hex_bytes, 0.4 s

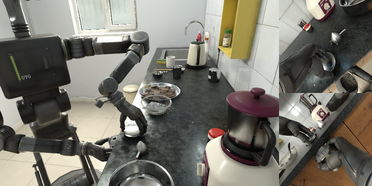R -138 556 656, 84 9 54, 54 0 -84, 68, tips 15 6 124, 21 88 125, 4 89 125, -12 90 122, -28 89 109. L -60 482 638, 0 100 -1, -92 0 39, 72, tips 15 -2 124, 22 -89 125, 4 -89 125, -13 -82 121, -28 -84 109. Camera 1410, -3 42 91, 100 6 0

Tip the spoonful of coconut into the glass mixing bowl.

8018017FB80080080072B800800800800800800800800800800800800800800800886A3080180380880367E800800800800800800800800800800800800800800800
